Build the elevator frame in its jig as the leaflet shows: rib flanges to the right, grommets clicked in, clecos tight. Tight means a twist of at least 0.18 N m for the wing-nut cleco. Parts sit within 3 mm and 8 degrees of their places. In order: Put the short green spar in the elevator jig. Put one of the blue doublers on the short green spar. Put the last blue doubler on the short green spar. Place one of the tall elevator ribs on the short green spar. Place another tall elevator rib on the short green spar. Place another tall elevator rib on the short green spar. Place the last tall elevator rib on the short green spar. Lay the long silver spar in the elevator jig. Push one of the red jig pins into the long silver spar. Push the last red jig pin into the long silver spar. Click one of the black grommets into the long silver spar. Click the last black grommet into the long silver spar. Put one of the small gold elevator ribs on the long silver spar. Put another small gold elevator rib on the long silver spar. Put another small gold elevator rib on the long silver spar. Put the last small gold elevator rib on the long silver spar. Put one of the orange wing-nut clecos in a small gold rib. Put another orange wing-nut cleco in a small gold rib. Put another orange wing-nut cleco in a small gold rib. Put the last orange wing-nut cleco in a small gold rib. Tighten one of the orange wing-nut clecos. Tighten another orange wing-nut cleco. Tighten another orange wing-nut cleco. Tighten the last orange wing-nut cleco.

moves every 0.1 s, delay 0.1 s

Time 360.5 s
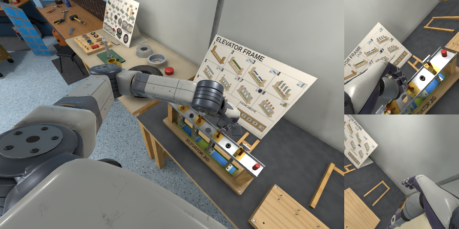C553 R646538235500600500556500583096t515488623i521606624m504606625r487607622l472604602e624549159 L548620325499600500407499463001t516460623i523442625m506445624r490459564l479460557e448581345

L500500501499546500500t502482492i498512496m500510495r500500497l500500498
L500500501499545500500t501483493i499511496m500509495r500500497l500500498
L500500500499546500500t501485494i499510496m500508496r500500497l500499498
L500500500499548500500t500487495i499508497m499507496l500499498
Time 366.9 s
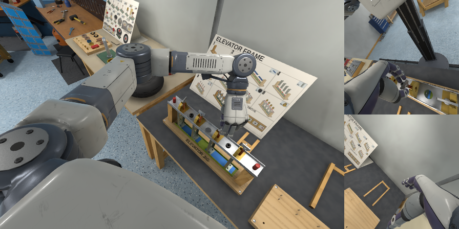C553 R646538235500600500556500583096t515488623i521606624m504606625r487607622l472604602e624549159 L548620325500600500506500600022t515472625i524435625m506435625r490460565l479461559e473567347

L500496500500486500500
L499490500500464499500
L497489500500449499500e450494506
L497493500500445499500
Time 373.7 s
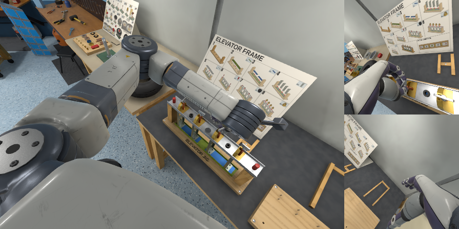C553 R646538235500600500556500583096t515488623i521606624m504606625r487607622l472604602e623549159 L548621325500600500479500402011t515465624i524436625m506442625r490460566l479461559e477563347

L499500499499554500500t502485495i499509498m499506497r500499498l500500499
L500500500499554500500t504470485i497518494m499513492r500500497l501500497
L500500500499554500500t505462478i496522491m499517490e455486501
L499500501499549499500t502470482i497514494r500500497l501499497
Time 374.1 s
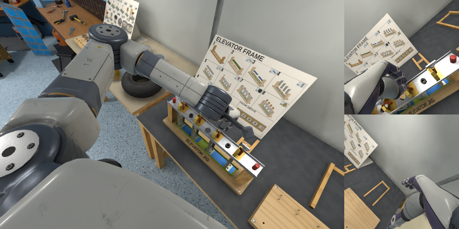C553 R646538235500600500556500583096t515488623i521606624m504606625r487607622l472604602e624549159 L548621324499600500416499445000t519457622i522446623m506444624r490460564l479461557e457557350

L499500501499543499500t501471483r500500497l501500497
L500499501500538500500t501473484i499511495m502515492l500500498
L501499501500535500500t500476487i500510496m503513494r500500497l500500498
L502499501499534499500t500478488i500509496m503511494l500500498
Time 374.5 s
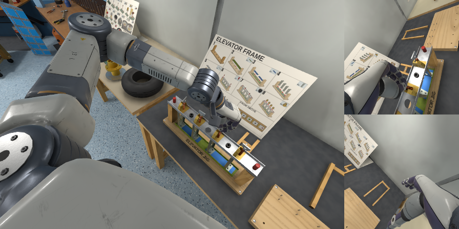C553 R646538235500600500556500583096t515488623i521606624m504606625r487607622l472604602e624549159 L547621324498600500400498504000t520454621i522445623m502448623r490460561l479461554e448550349

L502499501499533499500t498482491i499509497m502506497r500499497l500499498
L502499501499536499500t497486492i499508497m500501499l500499498e506526501
L502499500499541500500t497489495i499506498m500499501e511537501
Re499499499 L502499500499545500500t496493496i499504498m500498501r500499499l500499499
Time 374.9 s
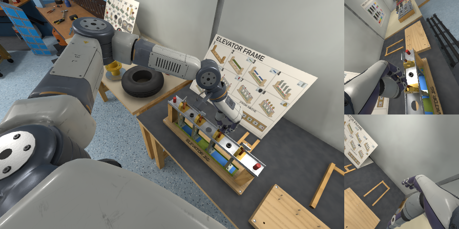C553 R646537235500600500556500583096t515488623i521606624m504606625r487607622l472604602e624548159 L547620325499600500415499553000t521453621i523444624m505453620r490459558l479460552e450552350

L503499499499549500500t496494497i499504499m500498501l500499499
L502499499500552500500t496495498i499503499m500497501
L502499498500554500500t495501500i499500500m501493502r500500502l500500501
L502499498499548500500t495512503i500495501m501487504r500501504l500501503
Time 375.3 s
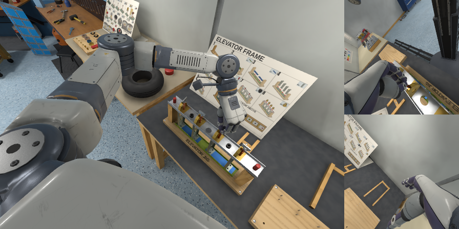C553 R646538235500600500556500583096t515488623i521606624m504606625r487607622l472604602e624549159 L547620325500600501471499596000t520454621i523443624m505452621r490459557l478459551e462562349

L502499498499528501500t495517503i501492501m501484504r500501508l500501505
Lt494517503m501485504l500501504
L501500500t493516502i501494501m500488502
Lt493512501i500498501m500496501r500500502l500500502
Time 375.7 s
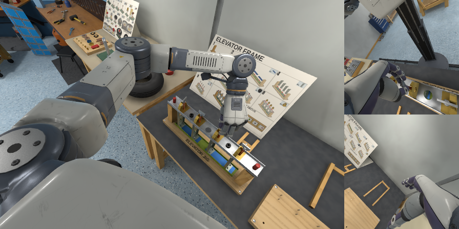C553 R646538235500600500556500583096t515488623i521606624m504606625r487607622l472604602e624549159 L547620324499600501505499600018t519469624i524436625m506435625r490460564l478460556e473564348

Lt494508500m500501500
Li500501500l501500502
Lt498499500l501501502
Lt502494499i500504499m500502499
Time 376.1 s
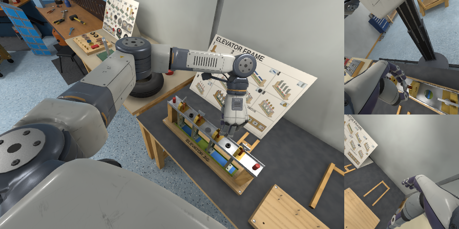C553 R646538235500600500556500583096t515488623i521606624m504606625r487607622l472604602e623549159 L548620324499600501505499600029t512478624i524434626m506434625r490460566l478460558e473564348

Lt503488498i499506498m500504498r500500498l500500499
L499500500500494500500t504484497i499508498m500506498r500500497l500500497
L500501501499474499500t503485497i499509498l501500497e475499504
L499501501499456499500t502487497r500500497l501499498
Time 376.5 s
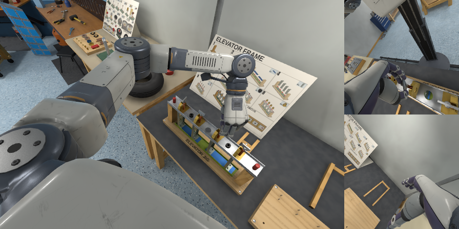C553 R646538235500600500556500583096t515488623i521606624m504606625r487607622l472604602e623549159 L548620324499600501497499600023t513474624i524434626m506439624r491460564l479461557e473564348

L498501501500448499500t502489498i498509498r500500497l501499498e452493505
L498501500500451499500t504483496i497514496m499502499l500500498
L500500499499465499500t506469489i496518494m499509496r500500497l500500498
L503499498499479499500t507465483i497516493m499512493l500500498
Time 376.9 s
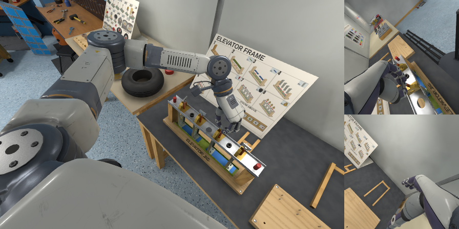C553 R646537235500600500556500583096t515488623i521606624m504606625r487607622l472604602e625549159 L548620325500600500433500575011t513468623i523443624m506441623r491460561l479460554e456560350

L504500498500486500500t507463480i498514493m500512493r499499497l500499498
L504500498500487500500t508464481i498515493m500507496
L505500497500487499500t509462480i496521491m500505500l500499499e497488500
L505500496501487499500r500499499l500499499
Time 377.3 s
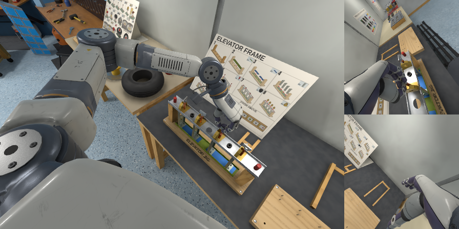C553 R646537235500600500556500583096t515488623i521606624m504606625r487607622l472604602e625549159 L547620325500600499419501558001t511464622i525443623m506452617r490459558l479459552e450559349

L505499496501487500500t510461479i495518493m499507498
L506499493t508465482i498504500m499508497r500499499
L507499493500509500500t507471486i500501501m499507497r500499499
L507499493500524500500t508476490i501498502m498503499l500500499
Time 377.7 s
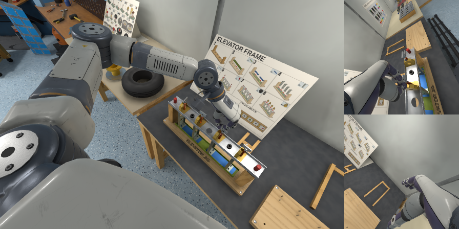C553 R646538235500600500556500583096t515488623i521606624m504606625r487607622l472604602e625549158 L547621325500600500412500547000t510460621i520462618m507453620r490458557l478458551e448555348

L506499493499532500500t507483494i502493504m499500500r500499499
L505499492499534500500t507489497i502490505m499497501r500499499e526508501
L504500491500535501500t506494499i502490505m500496502
L504500491500535501500t506496499i502491504m500495502
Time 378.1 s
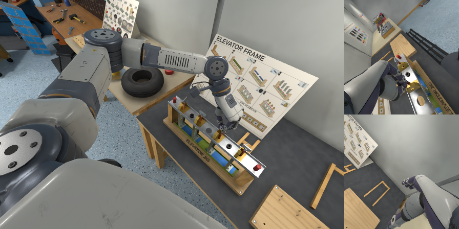C553 R646538235500600500556500583096t515488623i521606624m504606625r487607622l472604602e624549158 L547620325501600500440500580000t510461623i521457620m506451621r490457556l478458550e454559348

L503500492500535500500t505496499i502493503m500495502l500500501
L502500494499535500500t504494499i501495502r500500501e533502497
L502501495499535501500t503497499i501491502m500494502r500501502l501501503
L502501496500530501500t502502499i501486502m501490502r500502506l501502507
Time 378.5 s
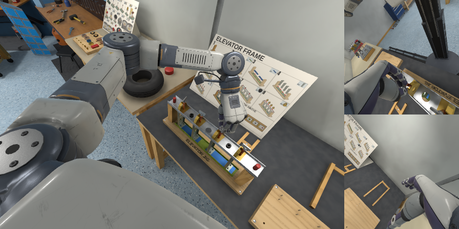C553 R646538235500600500556500583096t515488623i521606624m504606625r487607622l472604602e624549159 L547620325501600500485500599003t513467625i523451623m506447623r490457556l478458551e466561349

L501501495500517500500t502505500i501484502m501488502r500502509l500502504
Li502484503m501487503
Li501482504m501486504l500500502
Li501481504m501486504
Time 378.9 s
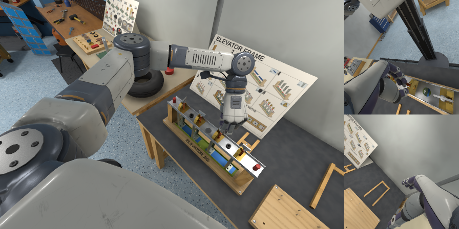C553 R646538235500600500556500583096t515488623i521606624m504606625r487607622l472604602e624549158 L548620326501600500505500600012t515471624i523446622m506442622r490460565l478461556e473561347

Li501480504m501485504r500500501
Lm501490502l501500502
Li500502500m500501500
Li500508499m500506499
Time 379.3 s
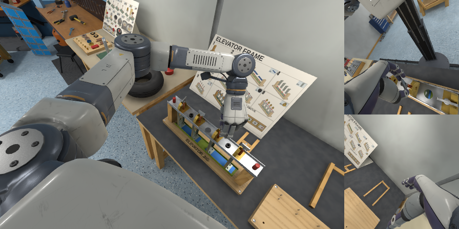C553 R646538235500600500556500583096t515488623i521606624m504606625r487607622l472604602e623549159 L548620325500600500505500600032t515474625i524426626m507427626r490460566l479461559e473562348

Lt499497499m499507499
hold
Lt499500500i500499500m500500499
L501498499t500501500i500499500m500499500
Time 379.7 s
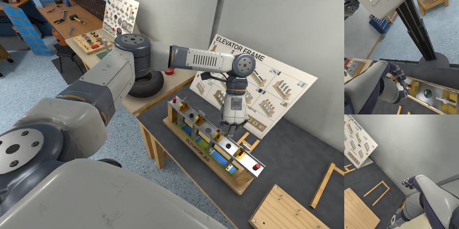C553 R646538235500600500556500583096t515488623i521606624m504606625r487607622l472604602e624549159 L548620325500600500506500600023t515472624i524434625m506434625r490460566l479461559e473562348

L500496500
L500493500
L500491500
L500491500
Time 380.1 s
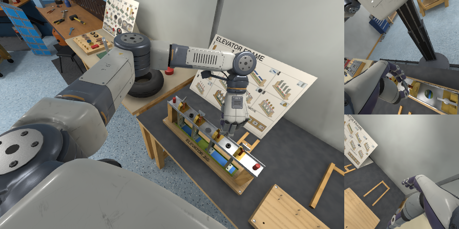C553 R646538235500600500556500583096t515488623i521606624m504606625r487607622l472604602e624549159 L548618324500600500506500600026t515474624i524433625m506433625r490460566l479461559e473561348

L500493500
hold
hold
hold
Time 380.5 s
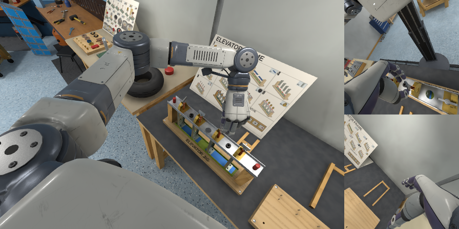C553 R646538235500600500556500583096t515488623i521606624m504606625r487607622l472604602e624549159 L548616325500600500506500600026t515473624i524433625m506433625r490460566l479461559e473560348

hold
L499501500500481501500t500499500e484497503
L499502500500462501500t501494499i500502500m500503499r500500499
L498501500500455500500t500499500i499500500m500501500r499500500
L498500500500454499500t501494499i500503500m500503499r500500499l500500499e459495502
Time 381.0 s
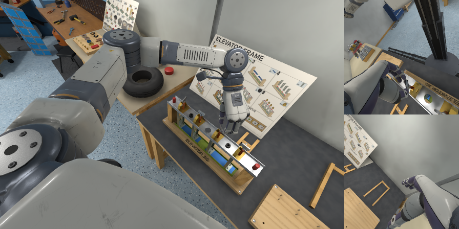C553 R646538235500600500556500583096t515488623i521606624m504606625r487607622l472604602e623549159 L547617325499600500471499596022t515471624i524433625m506434625r490460566l479461559e466559349

Re500500500 L499500500500454499500t500502500i500501500m500500501r500500501l500501500
L500501499500455499500t500497500i500505500m500504500r500500501e467483500
L501506499499458500500i500505500m500504500r500500501l500500501
L501508500500463499500i500505500m500505500
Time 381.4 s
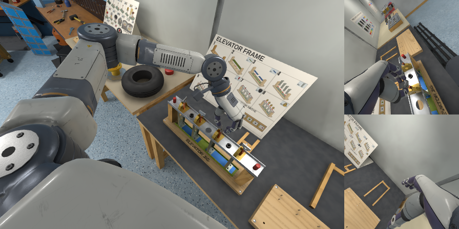C553 R646538235500600500556500583096t515488623i521606624m504606625r487607622l472604602e624549159 L547617325499600500418499557017t515469624i523437625m506437625r490460567l479461559e451556350

L500511499500475499500t500497500i500505500m500505500r500500499
L500505499500499499500t500497500i500505500m500505500
L500502500500521500500t500497500
L500501500500533500500t500497500i500501500
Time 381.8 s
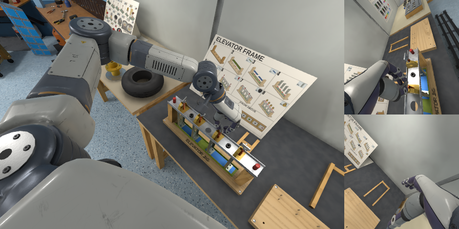C553 R646538235500600500556500583096t515488623i521606624m504606625r487607622l472604602e624549159 L548620325500600500409500541008t515466624i524442626m506443625r490460566l479461560e448552350

L500501500499537500500t500499499i500503499e519513501
L500500500499539500500t501490496i499508497m500505497r500500498l500500498
L500500500500539500500t502481492i498513495m499509495r500500497l501500497
L500500500500539500500t502479492i497513495m499509495r500500497
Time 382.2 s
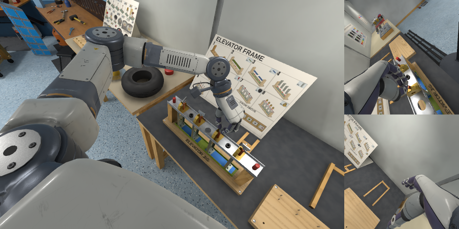C553 R646538235500600500556500583096t515488623i521606624m504606625r487607622l472604602e624549159 L547620324500600499443500582003t516463623i524443625m506447624r490460565l478461559e455558350

L501499500500540500500t501490497i498506498m500503499r500500499l501500499e536504497
L501500500500540500500t500501500i500499500m501498501r500500502l500500501
L501500500501533500500t500505500i501497500m501496501r500500502
L500500500501518501500t500506501i501495500m500494501
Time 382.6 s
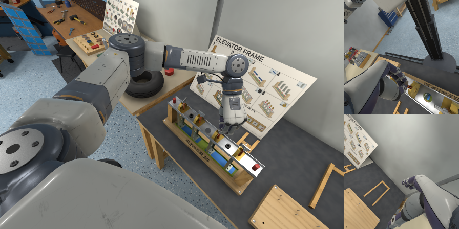C553 R646539235500600500556500583096t515488623i521606624m504606625r487607622l472604602e623549159 L547621324500600499496501600002t516462623i524443625m506447623r490460564l479461558e469562349

Lt500508501i500492500m500490501l500500501
Lt499508501m500491501r500500501l500500501
L499500500500500500500t499504501
L500500500m500497501
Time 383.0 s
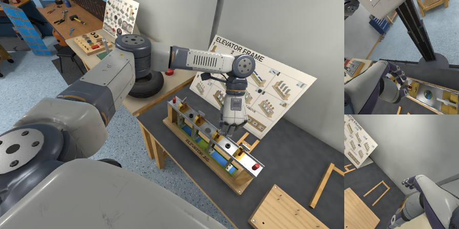C553 R646539235500600500556500583096t515488623i521606624m504606625r487607622l472604602e624549159 L547621324499600500506500600021t515472624i524435625m506436625r490460565l479461559e474562348

L501497500500491500500e492496502
L500491500501470500500
L499488501501452499500e454490506
Re500500500 L498492501501444499500e450487504
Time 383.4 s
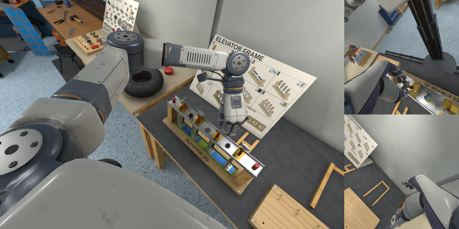C553 R646539235500600500556500583096t515488623i521606624m504606625r487607622l472604602e623549159 L547618325499600501478499597021t515471624i524434625m506435625r490460566l479461559e468560349

L498497500500446499500t500501500e457484502
Re501502502 L499500499499452499500e467480499
L502499500500458499500
L502499500500462500500
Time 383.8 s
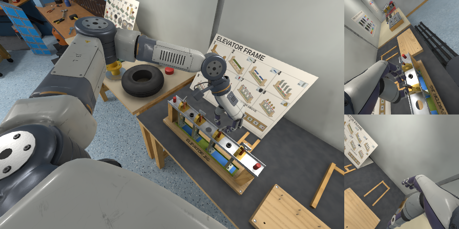C553 R646538235500600500556500583096t515488623i521606624m504606625r487607622l472604602e624549159 L547616325499600500418499557022t515472624i524434625m506435625r490460566l479461559e451553350

L500500499500466500500e493476498
L499500499500468499500e498477498
L499500499500469499500
L500500500500466500500
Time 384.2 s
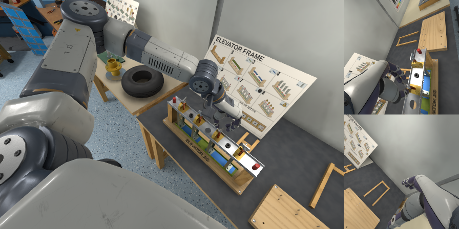C553 R646538235500600500556500583096t515488623i521606624m504606625r487607622l472604602e624549159 L547617325499600500401499511022t515472624i524434625m506435625r490460566l479461559e448543349

L501500501500462500500
L501500501500460500500e516510502
L501500500500454500500
L501500500500448500500e541508501
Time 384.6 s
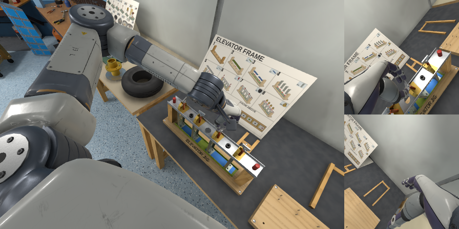C553 R646538235500600500556500583096t515488623i521606624m504606625r487607622l472604602e624549159 L547617325499600500410499456022t515472624i524434625m506435625r490460566l479461559e451546349

L501500500501444500500
L501501500501443500500t500495500i499505500m500505500e556510495
L501507499501442500500e557514491
L500513499500447501500t500495500i500506500m500505500e551516488
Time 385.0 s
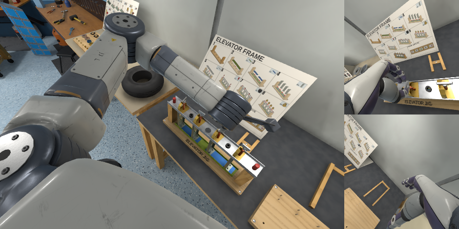C553 R646539235500600500556500583096t515488623i521606624m504606625r487607622l472604602e624549159 L547617325502600500470500405018t515470625i524436626m506437625r490460566l479461559e470550349

L500511499500474502500t500495500i500506500m500505500e527508493
L500504500501508501500t500495500i500505500m500504500e499495500
L498501500500533501500t500497499i500502499m500502499e476488506
L497500500499546501500t501490496i499506497m500504497r500499498l500500499
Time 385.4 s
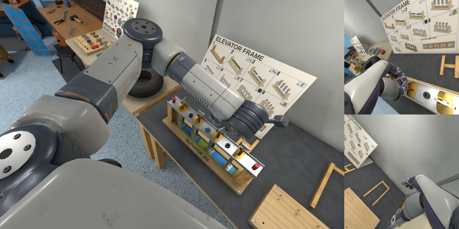C553 R646538235500600500556500583096t515488623i521606624m504606625r487607622l472604602e623549159 L547620325501600501490501401007t515465625i524442626m506443625r490460566l479461559e480552346

L498501500500552501500t501484493i498509496m499507496r500500497l501500497e452489508
L500500500500554500500t502481492i498511496m499508496
L500500500500554500500t503476489i497515494m499510495r500500497e452487502
L500500500499552500500t503474487i497516493m500510494r500500497l501500498
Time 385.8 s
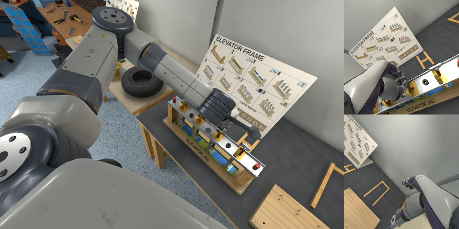C553 R646538235500600500556500583096t515488623i521606624m504606625r487607622l472604602e624549159 L547620324499600500424500434000t516460622i523443625m506447623r490460563l479461557e463547349

L500499500499546500500m500510494l500500498
L500499500499538499500t502476489m499510495r500500497l500500498e486482497
L500499500499534499500t500479491i498514495m498509496l500500498
L500499501499531500500t499481492i498513495r500499497l500499498
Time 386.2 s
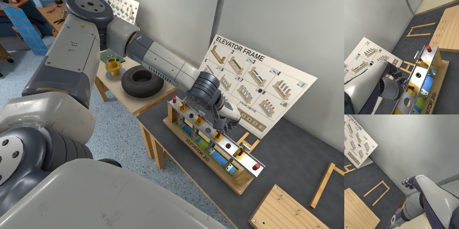C553 R646538235500600500556500583096t515488623i521606624m504606625r487607622l472604602e624549159 L547621324499600500400499493000t517459622i523444625m506448623r491460560l479461554e452541349

L501499501500528500500t500483493i498511496m500507497l500499498e503493499
L501500501500526499500t499488495i498507497m500505497l500499498e496518503
L500500501500527499500t498494498i499504499m500501499r499499498e491536505
L499500501500532500500t498496499l500499499e497546504
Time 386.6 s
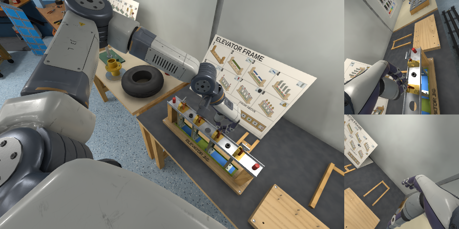C553 R646539235500600500556500583096t515488623i521606624m504606625r487607622l472604602e623549159 L547621325500600500406499533000t516460623i523444625m506448623r491459557l479460552e451539349

Re500500501 L499500500500539500500r499499499e507545503
L500500500500544500500t498494498m500503499r500498499
L501501500500549500500t498495498m500502499
L501500499500552500500t499497499i500502499m500501500r500499500
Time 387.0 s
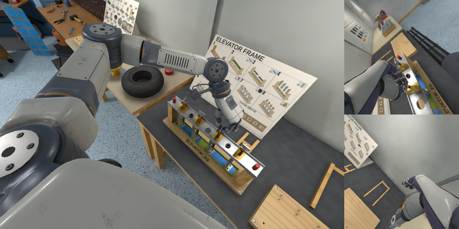C553 R646538235500600500556500583096t515488623i521606624m504606625r487607622l472604602e624549159 L547621325500600501439499580000t516461623i523444625m506447623r490457556l478459551e454556350

L500500499500553500500t500499500i500501500m500499500r500501500e547507496
L501500500500545501500t500501500i500498500m500498500
L501500500500525501500t500504500i500496500m500496500
Lt499508500i500492500m500492501r500501502l500501501
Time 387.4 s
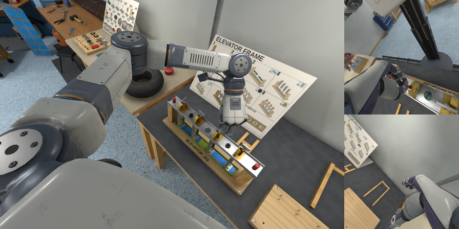C553 R646538235500600500556500583096t515488623i521606624m504606625r487607622l472604602e623549159 L547620324501600499503501600004t516463624i524442626m506446623r490458556l478459551e471560348

Lt499509500i500492499m500491501
L498500501501500500500i500495500m500493502r500501506l501502505
Lt500503500m500496501r500501504l501501504
hold
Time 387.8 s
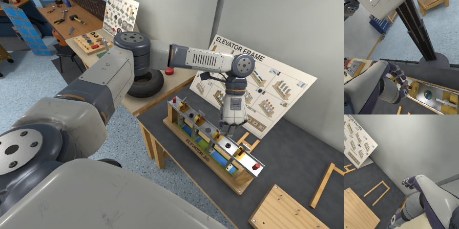C553 R646538235500600500556500583096t515488623i521606624m504606625r487607622l472604602e624549159 L547620325501600500506500600021t515471624i524434625m506436625r490459560l478461554e473560348

L501498500500492501500m501499500r500499504l500500502
L502492500501471501500r500499504e476492504
L501489500501452500500l500500502e458486506
L499492501500444500500m500499500r500500502l500500502e453486504
